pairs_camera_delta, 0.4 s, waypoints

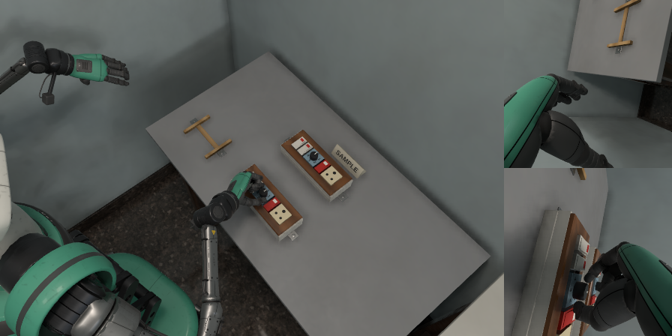R 27 68 1205, 78 20 60, -12 -88 45, 16, tips 15 26 124, 16 71 125, 7 43 73, -10 40 65, -21 39 59. L -432 -256 1275, 5 5 100, -100 2 5, 96, tips 15 12 123, 21 -106 124, 4 -106 125, -13 -107 122, -28 -104 102. Base. Camera 1169, -5 -47 -88

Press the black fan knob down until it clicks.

R: position x=-1 y=+3 z=-25 grip=+6 thumb thumb_x=+0 thumb_y=-5 thumb_z=+1 index index_x=+0 index_y=+2 index_z=+0 middle middle_x=+0 middle_y=+0 middle_z=+1 ring ring_x=+0 ring_y=+0 ring_z=+1 little little_x=+0 little_y=+0 little_z=+1 | L: position x=+0 y=+0 z=+0 | base forward=+0 left=+1 turn_left=+0.0
